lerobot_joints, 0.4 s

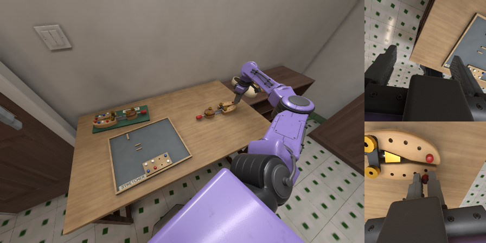R joints 126 87 49 56 -53 -105 -5, 377 -736 72, 0 0 -100, 10 -99 0, 13. L joints 142 9 18 57 16 -107 43, 600 240 317, 0 0 -100, 0 -100 0, 94. Torso joints 640. Base. Head -39 49. Camera 111 -50 593, 51 -41 -75, -63 -78 0
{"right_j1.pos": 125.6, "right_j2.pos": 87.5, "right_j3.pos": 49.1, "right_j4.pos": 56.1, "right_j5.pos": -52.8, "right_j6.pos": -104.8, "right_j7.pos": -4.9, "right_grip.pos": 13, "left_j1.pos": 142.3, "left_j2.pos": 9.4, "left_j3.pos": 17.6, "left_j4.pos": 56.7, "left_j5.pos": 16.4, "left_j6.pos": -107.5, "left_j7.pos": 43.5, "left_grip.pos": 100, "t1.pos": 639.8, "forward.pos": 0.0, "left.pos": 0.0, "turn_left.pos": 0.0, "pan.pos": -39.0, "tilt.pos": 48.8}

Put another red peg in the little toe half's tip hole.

{"right_j1.pos": 125.1, "right_j2.pos": 87.4, "right_j3.pos": 48.7, "right_j4.pos": 56.1, "right_j5.pos": -53.0, "right_j6.pos": -103.3, "right_j7.pos": -5.6, "right_grip.pos": 0, "left_j1.pos": 142.3, "left_j2.pos": 9.4, "left_j3.pos": 17.6, "left_j4.pos": 56.6, "left_j5.pos": 16.4, "left_j6.pos": -107.5, "left_j7.pos": 43.5, "left_grip.pos": 100, "t1.pos": 639.8, "forward.pos": 0.0, "left.pos": 0.1, "turn_left.pos": 0.0, "pan.pos": -39.0, "tilt.pos": 48.8}
